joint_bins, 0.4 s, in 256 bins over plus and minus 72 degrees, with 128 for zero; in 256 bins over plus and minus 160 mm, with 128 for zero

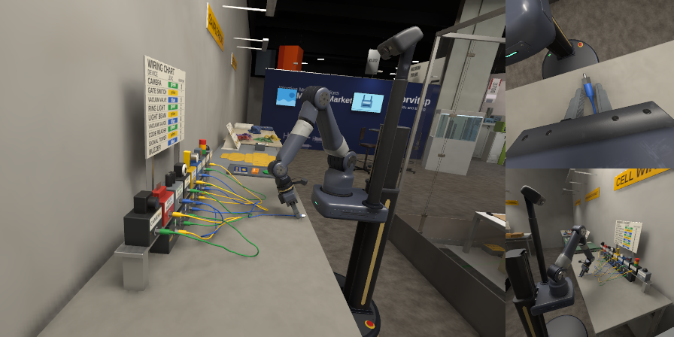R joints -33 46 101 18 60 -161, 287 220 16, -50 0 -87, 0 100 1, 23. Torso joints 530. Base. Camera 505 1236 474, 0 -97 -26, -100 -2 9

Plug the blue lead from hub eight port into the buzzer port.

128 128 128 128 128 128 1 128 128 128 128
